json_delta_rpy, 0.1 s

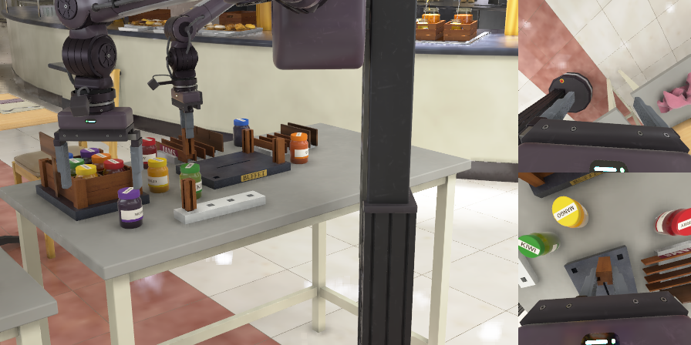R 405 -362 133, -1 1 -100, 49 -87 -1, 25. L 401 422 244, 0 0 -100, 100 -2 0, 110. Base. Camera 45 1484 586, 8 -95 -29, -100 -8 -2

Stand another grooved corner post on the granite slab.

{"right": {"position": {"x": 4.1, "y": -12.2, "z": -6.4}, "rotation": {"roll": 0.0, "pitch": 0.0, "yaw": 3.5}, "grip": 0.14}}
